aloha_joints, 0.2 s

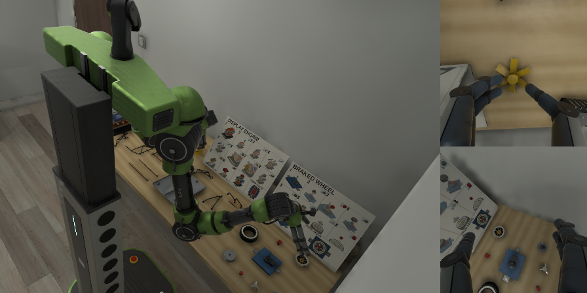R joints 57 5 128 37 -90 95, 401 -605 260, 30 -57 -77, -88 -47 0, 126, tips 0 -75 146, 12 74 147, -12 74 147. L joints -8 27 69 -40 -93 -95, 636 214 54, 0 0 -100, 17 98 0, 37, tips 0 28 145, 12 -26 146, -12 -26 146. Torso joints 657. Base. Camera -431 -773 1153, 64 49 -60, 69 -70 16
[-0.138, 0.469, 1.204, -0.695, -1.626, -1.663, 0.29, 0.000, 0.028, 0.145, 0.012, -0.026, 0.146, -0.012, -0.026, 0.146, 0.996, 0.082, 2.232, 0.646, -1.564, 1.651, 1.00, 0.000, -0.075, 0.146, 0.012, 0.074, 0.147, -0.012, 0.074, 0.147, 0.657, 0.000, 0.000, 0.000]

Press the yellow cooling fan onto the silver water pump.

[-0.139, 0.469, 1.147, -0.693, -1.581, -1.625, 0.29, 0.000, 0.028, 0.145, 0.012, -0.026, 0.146, -0.012, -0.026, 0.146, 0.996, 0.082, 2.232, 0.646, -1.564, 1.651, 1.00, 0.000, -0.075, 0.146, 0.012, 0.074, 0.147, -0.012, 0.074, 0.147, 0.657, 0.000, 0.000, 0.000]
